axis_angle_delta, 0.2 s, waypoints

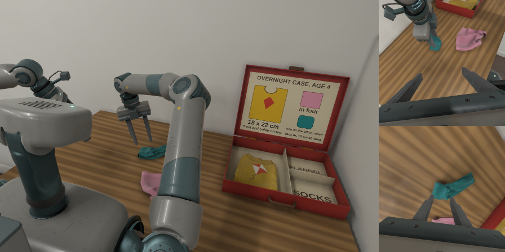R 600 65 87, 5 -23 -97, 42 -88 23, 53. L 446 225 190, 32 -42 -85, -79 -62 1, 128. Base. Camera -207 -337 651, 85 21 -48, 27 -96 6

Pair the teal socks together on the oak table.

right position: -0.4 0.7 -0.6; rotation: -0.72 -0.53 -0.46 8.3; gripper: 5.6
left position: 0.0 0.0 0.0; gripper: 12.8
base: 0.0 0.0 0.0
